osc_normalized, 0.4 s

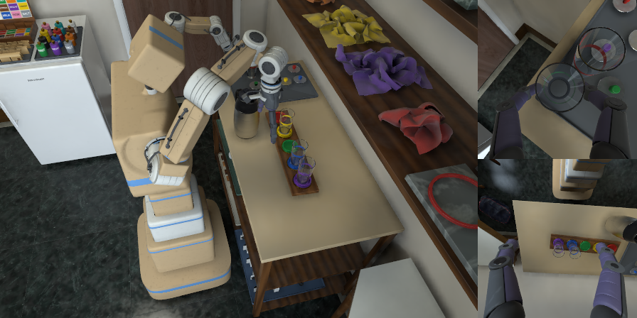R 368 -180 433, 0 0 -100, 0 100 0, 126, tips 0 -74 146, 0 74 147. L 480 650 110, 43 31 -85, 59 -81 0, 59, tips 0 42 146, 0 -34 146. Base. Camera 71 -921 1205, 17 61 -77, 97 -25 2

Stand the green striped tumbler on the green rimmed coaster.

[0.000, 0.000, 0.000, 0.000, 0.000, 0.000, -1.00, 0.000, 0.000, 0.000, 0.000, 0.000, 0.000, 0.001, 0.002, 0.404, 0.000, 0.000, 0.000, 0.30, 0.000, 0.000, 0.000, 0.000, 0.006, -0.006, 0.000, 0.000, 0.000]
